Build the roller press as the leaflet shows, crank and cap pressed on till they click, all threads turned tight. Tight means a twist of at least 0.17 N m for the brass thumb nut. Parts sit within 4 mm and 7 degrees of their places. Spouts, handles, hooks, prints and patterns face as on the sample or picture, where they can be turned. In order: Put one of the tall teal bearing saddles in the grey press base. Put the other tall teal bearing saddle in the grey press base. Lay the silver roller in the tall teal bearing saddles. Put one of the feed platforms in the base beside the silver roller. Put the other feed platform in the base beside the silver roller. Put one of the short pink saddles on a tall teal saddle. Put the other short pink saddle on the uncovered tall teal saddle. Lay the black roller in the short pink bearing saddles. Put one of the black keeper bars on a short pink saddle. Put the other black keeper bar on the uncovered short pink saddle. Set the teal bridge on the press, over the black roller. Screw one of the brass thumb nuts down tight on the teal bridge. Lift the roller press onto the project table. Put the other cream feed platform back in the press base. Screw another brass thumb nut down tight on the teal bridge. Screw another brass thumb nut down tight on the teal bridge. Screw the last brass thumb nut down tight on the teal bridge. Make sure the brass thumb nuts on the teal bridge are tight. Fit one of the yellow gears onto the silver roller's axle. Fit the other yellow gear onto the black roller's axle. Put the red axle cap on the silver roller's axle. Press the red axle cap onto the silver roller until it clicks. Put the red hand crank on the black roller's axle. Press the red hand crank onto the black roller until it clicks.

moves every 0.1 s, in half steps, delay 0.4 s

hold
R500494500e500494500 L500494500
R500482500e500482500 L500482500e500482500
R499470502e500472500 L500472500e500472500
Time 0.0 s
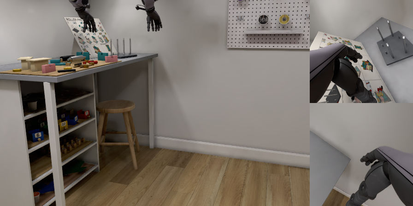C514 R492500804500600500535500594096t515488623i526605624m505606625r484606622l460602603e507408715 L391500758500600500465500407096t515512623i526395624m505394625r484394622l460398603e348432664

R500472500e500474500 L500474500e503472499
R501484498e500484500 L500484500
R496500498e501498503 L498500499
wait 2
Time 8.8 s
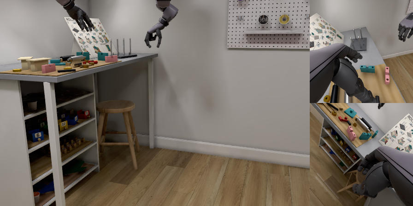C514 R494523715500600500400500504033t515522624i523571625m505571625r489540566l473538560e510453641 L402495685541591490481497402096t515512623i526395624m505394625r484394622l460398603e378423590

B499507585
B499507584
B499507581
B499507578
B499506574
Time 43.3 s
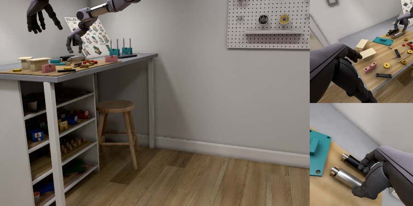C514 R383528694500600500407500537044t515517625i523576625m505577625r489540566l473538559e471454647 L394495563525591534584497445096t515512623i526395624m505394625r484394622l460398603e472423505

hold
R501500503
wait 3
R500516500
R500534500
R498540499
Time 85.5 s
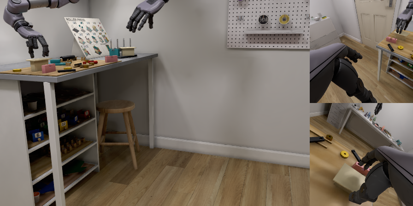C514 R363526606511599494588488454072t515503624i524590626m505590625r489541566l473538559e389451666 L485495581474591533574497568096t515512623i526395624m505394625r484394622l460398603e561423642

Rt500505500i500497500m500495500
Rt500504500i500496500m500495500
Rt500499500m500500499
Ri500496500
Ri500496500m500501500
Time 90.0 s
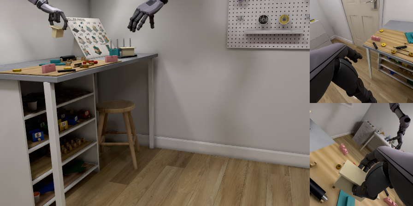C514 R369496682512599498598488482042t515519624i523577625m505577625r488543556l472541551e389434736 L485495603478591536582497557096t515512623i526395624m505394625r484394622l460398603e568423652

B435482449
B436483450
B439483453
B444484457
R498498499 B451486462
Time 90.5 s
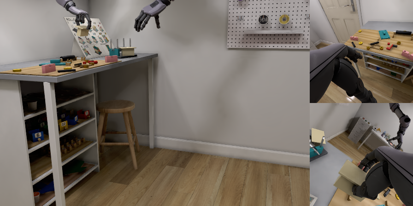C514 R392496734511599495592488463042t515519624i523577625m505577625r488543556l472541551e422433783 L491495634485591539591497540096t515512623i526395624m505394625r484394622l460398603e581423667

B460488468
B467490474
B476492481
B485495488
hold
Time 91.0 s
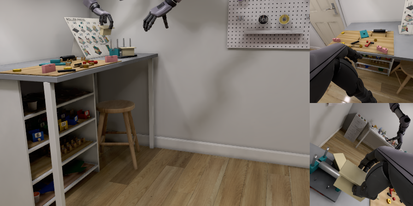C514 R420496774510599493585488449042t515519624i523577625m505577625r488543556l472541551e459433819 L502495659492591541597497525096t515512623i526395624m505394625r484394622l460398603e596423677

hold
Rt500515498i500490499
hold
hold
R500500500
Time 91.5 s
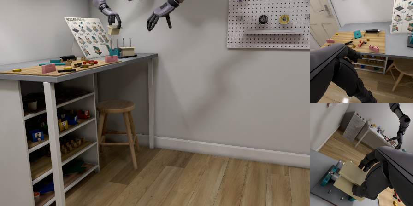C514 R429496785510599493582488445042t515519624i523577625m505577625r488543556l472541551e473433830 L505495667494591542598497520096t515512623i526395624m505394625r484394622l460398603e602423680

hold
hold
R500516500
R500534500
R498554499
R497570501
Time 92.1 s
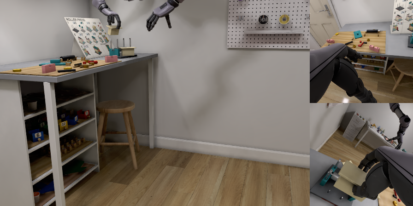C514 R429496785510599493582488445043t514519624i523576626m505577625r488543556l472541551e473434830 L505495667494591542598497520096t515512623i526395624m505394625r484394622l460398603e602423680

R500570500
R502564501
R500552500501498503500
R500540500
R498528499
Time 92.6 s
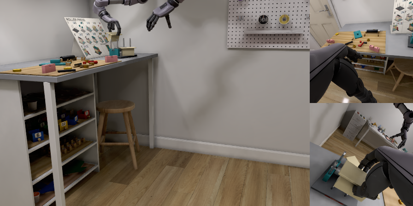C514 R429509785511599493582487445043t514519624i523576626m505577625r488543556l472541551e474440821 L505495667494591541598497520096t515512623i526395624m505394625r484394622l460398603e602423680

R499518502
R499510502
hold
Rt502515498
hold
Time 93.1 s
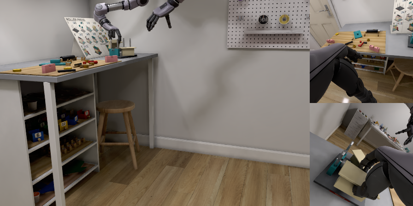C514 R429520785510599493583488446043t514519624i523576626m505577625r488543556l472541551e474445812 L505495667494591542598497520096t515512623i526395624m505394625r484394622l460398603e602423680

R500498500498500499500
R499500502496500494500
R496504503494500486500
R494508504487498476500
R494508504483498471500
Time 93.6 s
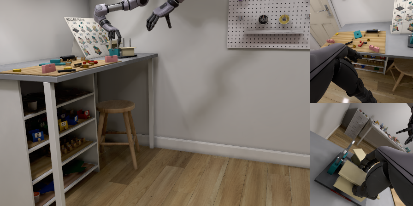C514 R429521785510599493583488445043t515519624i523576626m505577625r488543556l472541551e474446811 L505495667494591542598497520096t515512623i526395624m505394625r484394622l460398603e602423680

R495508502489500481500
R499510502495500491500
R502512501497500496500
R500510500499500497500
R500510500
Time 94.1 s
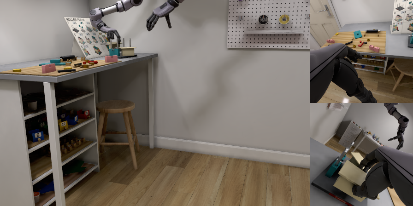C514 R428523785527595483580468448043t515519624i523576626m505577625r488543556l472541551e464446805 L505495667494591542598497520096t515512623i526395624m505394625r484394622l460398603e602423680

R500512500
R500512500
R501498498
hold
hold
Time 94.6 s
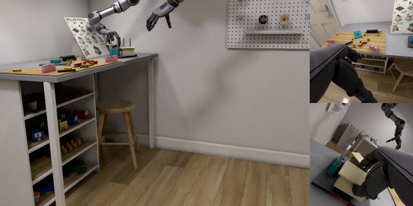C514 R429526785530594482578465449042t515519624i523576626m505577625r488543556l472541551e459445801 L505495667494591542598497520096t515512623i526395624m505394625r484394622l460398603e602423680

hold
hold
hold
hold
R498498499
R497496501
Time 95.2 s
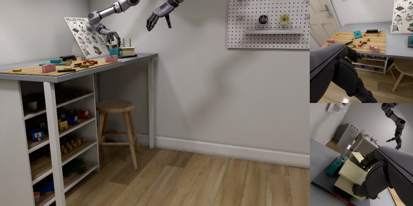C514 R429526785530594482578465449042t515520624i523576626m505577625r488543556l472541551e459445801 L505495667494591542598497520096t515512623i526395624m505394625r484394622l460398603e602423680

hold
R500502500
R501506498
R500510500
R499510502
R502514501
R503514499
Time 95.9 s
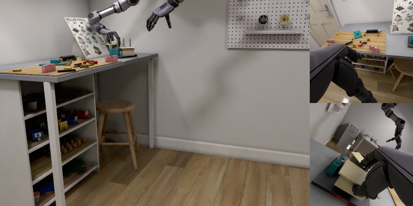C514 R428526785530594482578465449042t515520624i523576626m505577625r488543556l472541551e459445801 L505495667494591542598497520096t515512623i526395624m505394625r484394622l460398603e602423680

R501508498
hold
R500500500
Rt501511498i500490498
hold
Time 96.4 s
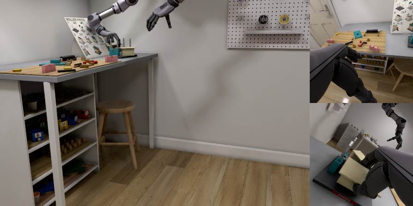C514 R429528785530594482578465449037t515522624i523576626m505573624r488543556l472541551e457445798 L505495667494591542598497520096t515512623i526395624m505394625r484394622l460398603e602423680

R501500498503500504500
R504500497507500508500
R506502496508498511500
R507500495508500511500
R504500496505500507500
R504500497504500504500
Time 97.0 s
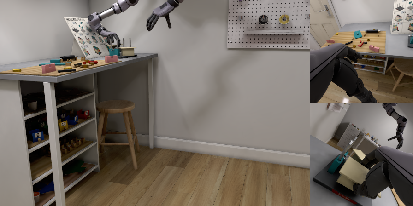C514 R429529785528594484579467448036t515523623i523576625m505572624r488543556l472541551e458446799 L505495667494591542598497520096t515512623i526395624m505394625r484394622l460398603e602423680

Ri500490498m499496499
hold
hold
Rt501508499i500493500m500498500
Rt500503500i500498500m500499500
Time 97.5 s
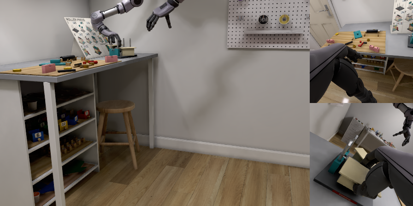C514 R430529784521597490581476447036t515523623i523575625m505572624r488543556l472541551e465447802 L505495667494591542598497520096t515512623i526395624m505394625r484394622l460398603e602423680

R500500500t500499500i500501500m500500499
Rm500500499
Rm500501500
R500500500t500501500i500501500
Rt500498500i500503500m500503500
Rt500493500i501508500m500509500r500499503l500499502
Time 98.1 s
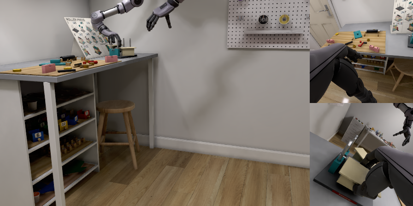C514 R430529784522597489581476447039t515521624i523576625m505573624r488543556l472541551e465447802 L505495667494591542598497520096t515512623i526395624m505394625r484394622l460398603e602423680

Rt500487500i501513500m500514500r500497506l500499504
Rt500483500i502518500m500514501r500497506l500499504
Rt500485500i502518500m500511501r500498506l500499505
Rt500495500i501515499m500507500r500500504l500499504
Rt500502500i500504499m500504500r500500503l500499504
R500502500t500504500i499494500r500500502l500499502
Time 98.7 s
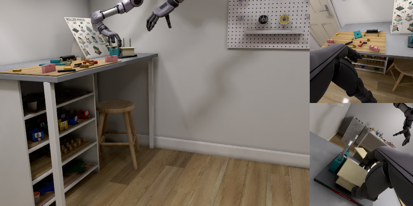C514 R429529785521597490581476447054t515512624i524581625m505582624r488542559l472540553e465447802 L505495667494591542598497520096t515512623i526395624m505394625r484394622l460398603e602423680

R500500500i499491501
Rm500503501
R497498501m500502501
Rm500501501
R497496501
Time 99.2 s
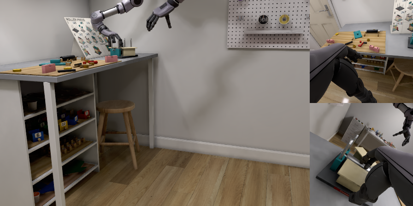C514 R429529784522597489581476447076t515503624i525596625m505591625r489540565l473538559e465447802 L505495667494591542598497520096t515512623i526395624m505394625r484394622l460398603e602423680

R499496502m500497500
R498496504
R497496501
R497498501
R497498501
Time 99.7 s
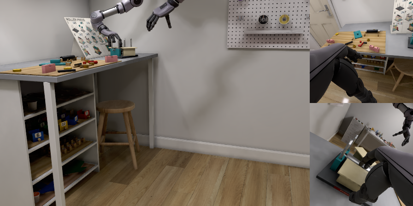C514 R429528785522597489581476447072t515504624i524589625m505593626r489540566l473538559e465447802 L505495667494591542598497520096t515512623i526395624m505394625r484394622l460398603e602423680

hold
hold
hold
R500478500i500501500
R500450500
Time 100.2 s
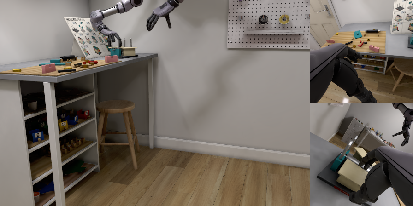C514 R428527785522597489581476447071t515504624i524589625m505590626r489540566l473538559e465447802 L505495667494591542598497520096t515512623i526395624m505394625r484394622l460398603e602423680

R501422503
R502404501501502498500
R505410507511506496500
R510430512525514494500
R515458519542526492500
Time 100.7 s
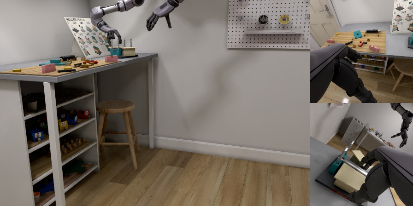C514 R428520785521597490581477447071t515504624i524590625m505590626r489540566l473538559e467446806 L505495667494591542598497520096t515512623i526395624m505394625r484394622l460398603e602423680

R517482524554534491500
R517492524558540491500
R514494518556542494500
R511496514556544499500
R510498512555546502500
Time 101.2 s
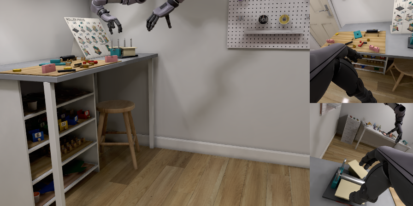C514 R431502789525596510572488432071t515504624i524590625m505590626r489540566l473538559e472440821 L505495667494591542598497520096t515512623i526395624m505394625r484394622l460398603e602423680

R510496512554548504500
R508494511552548508500
R509496509551550510500
R508498506550552511500
R506498505547552514500
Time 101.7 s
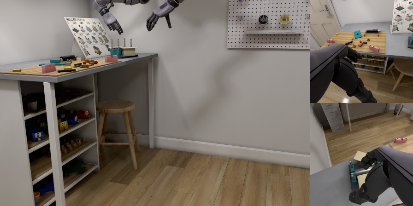C514 R434500795538581544539529413071t515504624i524590625m505590626r489540566l473538559e477441821 L505495667494591542598497520096t515512623i526395624m505394625r484394622l460398603e602423680

R506498505546554516500
R506498505545554518500
R504500504542554519500
R503500504540554522500
R502498505539554524500
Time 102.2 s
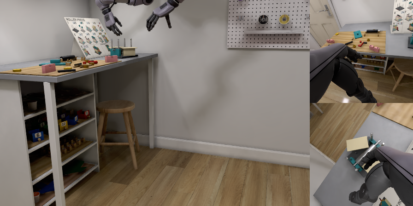C514 R437499798555563555493569428071t515504624i524590625m505590626r489540566l473538559e483443818 L505495667494591542598497520096t515512623i526395624m505394625r484394622l460398603e602423680

R500496504539556526500
R500494504535556528500
R498496504533556532500
R494498504531556533500
R488500501527554536500
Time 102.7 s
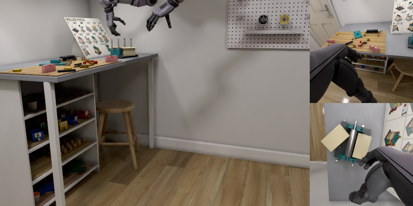C514 R438498798570556544451583472071t515504624i524590625m505590626r489540566l473538559e490446814 L505495667494591542598497520096t515512623i526395624m505394625r484394622l460398603e602423680

R486502502524554541500
R486504502521554544500
R483506503518554545500
R480510504515552546500
R480512504513550546500
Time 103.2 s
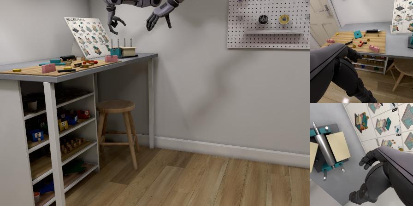C514 R436498798568569524427563526071t515504624i524590625m505590626r489540566l473538559e496447810 L505495667494591542598497520096t515512623i526395624m505394625r484394622l460398603e602423680

R479514505512550548500
R479516505509550549500
R481516506506544547500
R484514505505538545500
R487512505502532537500
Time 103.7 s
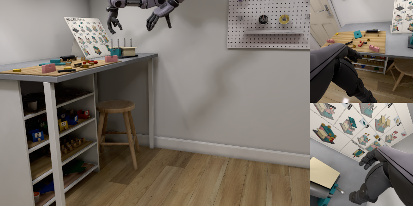C514 R430501799541591508432525569071t515504624i524590625m505590626r489540566l473538559e504448805 L505495667494591542598497520096t515512623i526395624m505394625r484394622l460398603e602423680

R490512502501526530500
R494510504502516519500
R497510501502508510500
R497506501500502504500
hold
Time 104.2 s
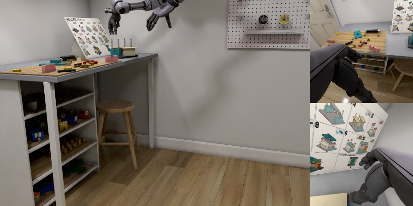C514 R424505800505600503458500591071t515504624i524590625m505590626r489540566l473538559e511449799 L505495667494591542598497520096t515512623i526395624m505394625r484394622l460398603e602423680

hold
R500500500
B500501500
B497508500
B493520500
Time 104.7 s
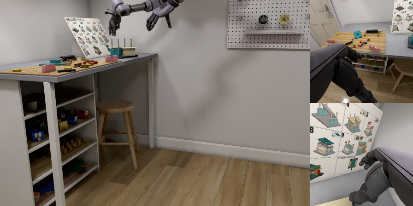C514 R423506800498600503463497593071t515504624i524590625m505590626r489540566l473538559e512449798 L505495667494591542598497520096t515512623i526395624m505394625r484394622l460398603e602423680

B488534500
B485546500
B483553500
B482555500
B482553500
B483548500
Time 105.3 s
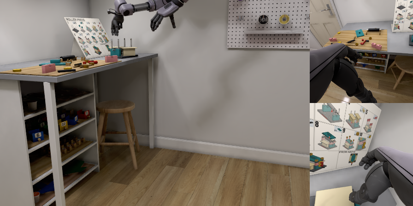C514 R431506792498600503463497593071t515504624i524590625m505590626r489540566l473538559e517449792 L512495659494591542598497520096t515512623i526395624m505394625r484394622l460398603e607423674

B487538500
B492524500
B497509500
hold
hold
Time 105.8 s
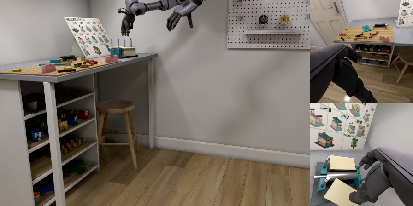C514 R451507770499600503463497593071t515504624i524590625m505590626r489540566l473538559e537449770 L532495637494591541598497520096t515512623i526395624m505394625r484394622l460398603e627423652

hold
hold
hold
R501542498
R499578497
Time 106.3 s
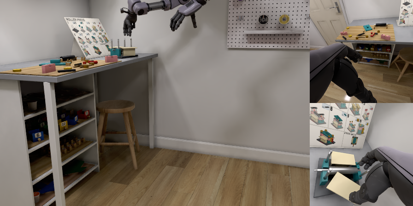C514 R453506768498600503463497593071t515504624i524590625m505590626r489540566l473538559e542449766 L535495634494591542598497520096t515512623i526395624m505394625r484394622l460398603e632423648

R502562496
R500520500500500500500
hold
hold
R501516498
R501532498502500501500
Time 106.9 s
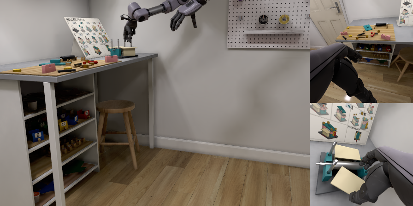C514 R453517767499600503463497593071t515504624i524590625m505590626r489540566l473538559e540450763 L535495634494591542598497520096t515512623i526395624m505394625r484394622l460398603e632423648

R501538498
R501536498t500503501i500499500m500498500
R500528500t500507501i500495500m500495500
R501518498t500506500
R500510500i500495500m500495500
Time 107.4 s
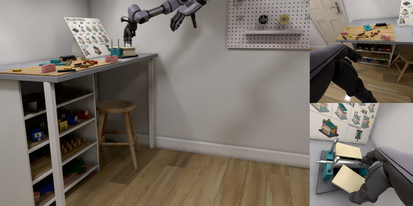C514 R453521767499600504463496593071t515504624i524590625m505590626r489540566l473538559e540450762 L535495634494591542598497520096t515512623i526395624m505394625r484394622l460398603e632423648

R500504500t500503500i500495500m500495500
R500500500502500501500t500504500i500495500m500495499
Rt500504500i500495500m500494499
Rt500499500i500500499m500499500
Rt500505500i500498500m500498500r500500499
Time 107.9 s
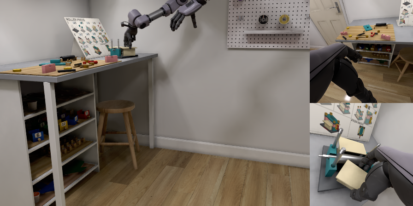C514 R453527767498600504463496593060t515510624i524585625m505585626r489540566l473538559e538451760 L535495634494591542598497520096t515512623i526395624m505394625r484394622l460398603e632423648

Rt500512499i500496500m500495499r500500497l500500498
Rt501516498i500493500m500493498
Rr500500497l500500497
R500494500t501515498i499492499m500491498r500500497
R500488500l500500498
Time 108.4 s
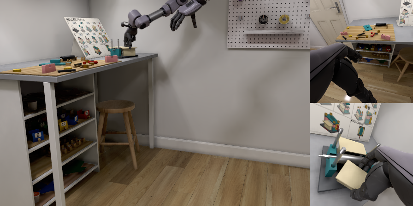C514 R453527767498600505463495593056t515510625i524582625m505581626r489540566l473538559e538451760 L535495634494591542598497520096t515512623i526395624m505394625r484394622l460398603e632423648

R500482500r500500497l500500498
R499478502l500500498
R499478502500496500500m500492499r500501497l500501498
R498480504498492499500
R497488505498482499500r500501498l500501498
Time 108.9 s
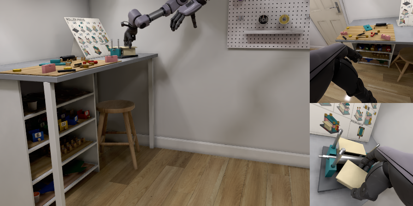C514 R454526767498600505463495593053t515512624i524581625m505581625r489540561l473538556e539451760 L535495634494591542598497520096t515512623i526395624m505394625r484394622l460398603e632423648

R495494506498470499500
R495498506498464499500
R494500508498466499500r500502499l500501499
R492500507498466499500
R494498508498466499500
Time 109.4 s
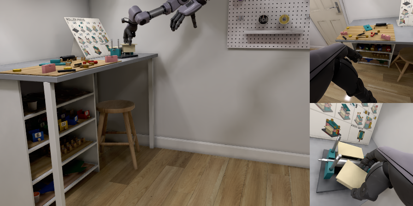C514 R453521768498600504456496590053t515512624i524581625m505581625r488541557l473539553e541450763 L535495634494591542598497520096t515512623i526395624m505394625r484394622l460398603e632423647

R494498508500468500500
R496500507500472500500
R496500504498476499500
R498500504498482499500
R496498503500488500500
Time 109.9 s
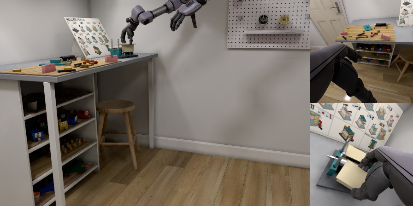C514 R451521769498600502430498571053t515512624i524581625m505581625r488543556l472540551e544446772 L535495634494591542598497520096t515512623i526395624m505394625r484394622l460398603e632423647

R499500502500492500500
R499500502
hold
hold
hold
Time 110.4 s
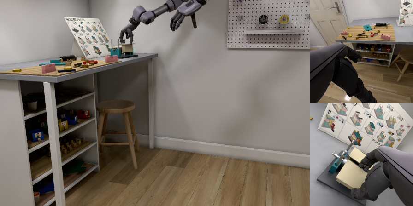C514 R450521771499600501417498556053t515512624i524581625m505581625r488543556l472540551e545443778 L535495634494591542598497520096t515512623i526395624m505394625r484394622l460398603e632423647

R500502500
R501504498
R501508498
R500510500
R500512500
R498510499
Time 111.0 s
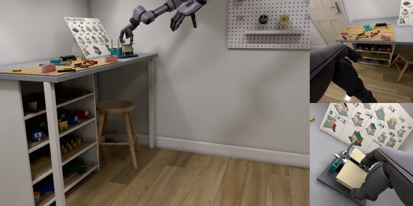C514 R450521771499600501416498554053t515512624i524581625m505581625r488543556l472540551e545443779 L535495634494591542598497520096t515512623i526395624m505394625r484394622l460398603e632423648

R498510499
R500510500
R500508500
R500506500
R500504500
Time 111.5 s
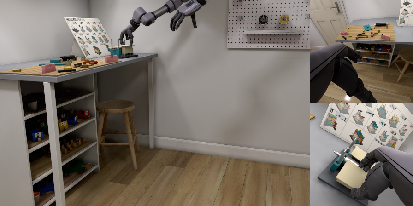C514 R450524771499600501416498555053t515512624i524581625m505581625r488543556l472540551e544444777 L535495634494591542598497520096t515512623i526395624m505394625r484394622l460398603e632423648

hold
hold
R500500500t502515499
Rt501507500i500497500m500496500
R503500499t499500500i500501500m500501500
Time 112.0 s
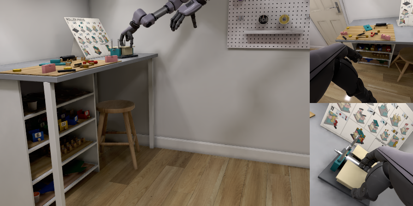C514 R450526771499600501416498555053t515512624i524581625m505581625r488543556l472540551e544444776 L535495634494591542598497520096t515512623i526395624m505394625r484394622l460398603e632423648

R504500497t499500500
R504498496t500499500i500501500
R504498497i500501500m500501500
R505498498t500498500i500502500m500502500
R503496499t500495500i500505500m500505500r500499502l500499502
R501496498t500495500i500505500m500505500r500498506l500499504
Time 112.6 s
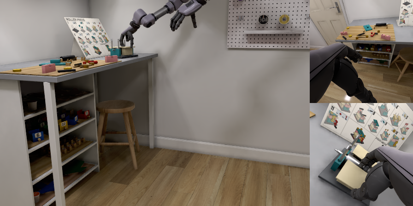C514 R451526770499600501416498555056t514511624i524582625m505582626r488543556l472540551e544444776 L535495634494591542598497520096t515512623i526395624m505394625r484394622l460398603e632423648

Rr500497507l501498505
Rr500498506l500499505
Rr500499504l500499504
Rr500500503
R500494500t500501500i500498500m500498500l500500502
